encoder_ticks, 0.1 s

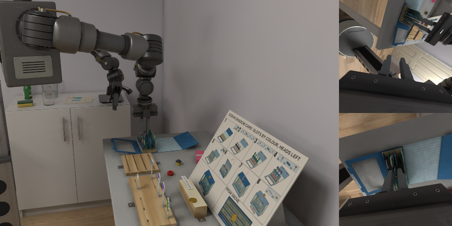R joints 80 0 -115 75 -64 -3 89, 509 -31 74, 0 0 -100, 98 -22 0, 13. L joints 77 45 -116 90 -29 42 -44, 444 191 140, -30 -77 -56, 4 -60 80, 24. Torso joints 875. Base. Camera -68 -1323 602, 46 84 -30, 88 -48 1
2960,2044,743,2902,1325,2009,3066,13,2926,2559,725,3069,1720,2524,1546,24,875,0,0,2048

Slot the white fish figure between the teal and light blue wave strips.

2966,2046,747,2909,1320,2011,3070,13,2926,2559,725,3069,1720,2524,1546,24,876,0,0,2048
